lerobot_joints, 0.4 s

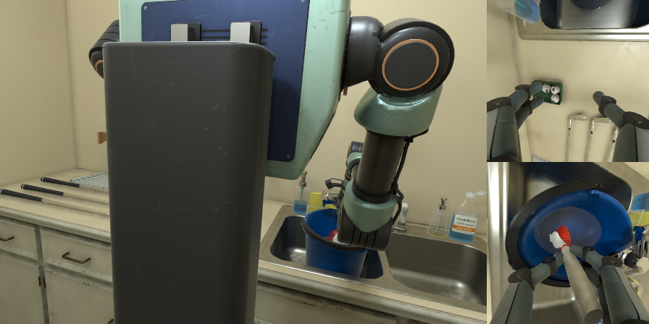R joints 17 -1 95 4 -93 -14, 578 -210 151, 33 9 -94, 91 24 34, 6, tips 0 -13 144, 12 11 146, -12 9 146. L joints 47 -8 66 -7 -99 3, 683 171 250, 24 0 -97, -97 0 -24, 76, tips 0 47 145, 12 -46 147, -12 -45 147. Torso joints 938. Base. Camera -399 -167 510, 93 31 -21, 32 -94 6
{"right_j1.pos": 17.2, "right_j2.pos": -1.1, "right_j3.pos": 95.2, "right_j4.pos": 4.1, "right_j5.pos": -92.9, "right_j6.pos": -14.1, "right_grip.pos": 5, "right_thumb_x.pos": 0.0, "right_thumb_y.pos": -13.4, "right_thumb_z.pos": 144.4, "right_index_x.pos": 11.5, "right_index_y.pos": 10.8, "right_index_z.pos": 146.2, "right_middle_x.pos": -11.5, "right_middle_y.pos": 9.3, "right_middle_z.pos": 146.0, "left_j1.pos": 47.0, "left_j2.pos": -8.0, "left_j3.pos": 66.0, "left_j4.pos": -6.6, "left_j5.pos": -99.3, "left_j6.pos": 3.4, "left_grip.pos": 60, "left_thumb_x.pos": 0.0, "left_thumb_y.pos": 47.3, "left_thumb_z.pos": 145.4, "left_index_x.pos": 11.5, "left_index_y.pos": -45.8, "left_index_z.pos": 146.7, "left_middle_x.pos": -11.5, "left_middle_y.pos": -45.4, "left_middle_z.pos": 146.6, "t1.pos": 938.0, "forward.pos": 0.0, "left.pos": 0.0, "turn_left.pos": 0.0}

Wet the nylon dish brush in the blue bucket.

{"right_j1.pos": 23.6, "right_j2.pos": -1.8, "right_j3.pos": 71.2, "right_j4.pos": 2.4, "right_j5.pos": -79.2, "right_j6.pos": -15.0, "right_grip.pos": 0, "right_thumb_x.pos": 0.0, "right_thumb_y.pos": 10.4, "right_thumb_z.pos": 131.5, "right_index_x.pos": 11.5, "right_index_y.pos": -9.2, "right_index_z.pos": 136.7, "right_middle_x.pos": -11.5, "right_middle_y.pos": -8.6, "right_middle_z.pos": 137.1, "left_j1.pos": 46.9, "left_j2.pos": -8.0, "left_j3.pos": 66.1, "left_j4.pos": -6.6, "left_j5.pos": -99.4, "left_j6.pos": 3.4, "left_grip.pos": 60, "left_thumb_x.pos": 0.0, "left_thumb_y.pos": 47.8, "left_thumb_z.pos": 145.3, "left_index_x.pos": 11.5, "left_index_y.pos": -45.8, "left_index_z.pos": 146.6, "left_middle_x.pos": -11.5, "left_middle_y.pos": -45.2, "left_middle_z.pos": 146.6, "t1.pos": 938.0, "forward.pos": 0.0, "left.pos": -0.1, "turn_left.pos": 0.0}
